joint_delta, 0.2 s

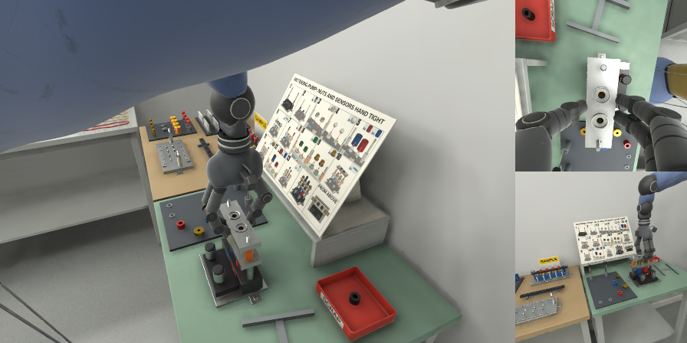R joints 123 52 -126 129 -71 11 3, 585 -299 1004, -2 1 -100, -94 35 2, 40, tips 0 -32 176, 15 30 178, -15 30 178. Torso joints 705. Camera 284 -696 1435, 57 63 -53, 73 -68 -2

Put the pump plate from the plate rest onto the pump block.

R500499492500507494500485t500523492i500480494m500481495 T501
